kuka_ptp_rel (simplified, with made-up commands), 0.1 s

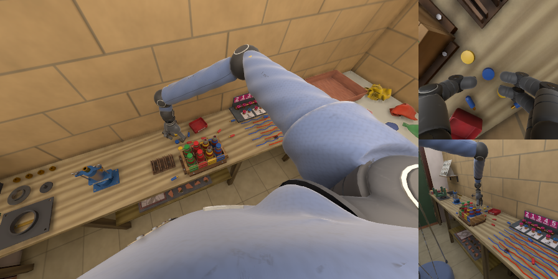R joints 79 10 -115 82 -62 -7 112, 738 58 865, 0 0 -100, 64 77 0, 41, tips 0 -33 159, 15 31 160, -15 31 160. Torso joints 941. Base. Head -15 57. Camera 127 -21 1743, 52 -14 -84, -26 -97 0

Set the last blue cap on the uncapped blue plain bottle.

PTP_REL {A1 -0.64, A2 -0.22, A3 -0.14, A4 -0.79, A5 0.39, A6 -0.22, A7 -0.49}
